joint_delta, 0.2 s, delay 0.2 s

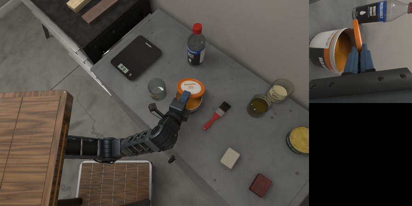R joints 79 25 9 114 52 -93 51, 523 -554 117, 84 -38 -40, 36 -16 92, 8. Torso joints 339. Camera 178 -544 932, 36 13 -92, 1 -99 -14

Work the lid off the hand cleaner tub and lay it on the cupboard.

R500510508511515498510492
